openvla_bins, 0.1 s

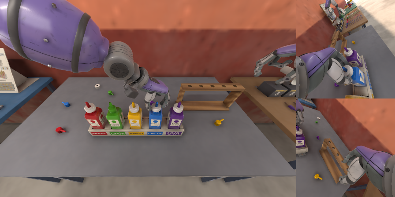R 442 -80 361, 0 71 71, -49 -61 62, 46, tips 15 16 124, 24 77 125, 6 77 125, -10 40 66. L 33 30 395, 0 71 71, -92 27 -27, 43, tips 15 -17 125, 24 -76 125, 6 -76 125, -10 -40 66. Base. Head 0 45. Camera 487, 0 -71 -71

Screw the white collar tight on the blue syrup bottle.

128 128 128 128 128 128 122 128 128 128 128 128 128 128 128 128 128 128 128 128 128 128 128 115 115 115 128 128 128 128 128 128 128 128 128 128 128 128 128 128 128 128 128
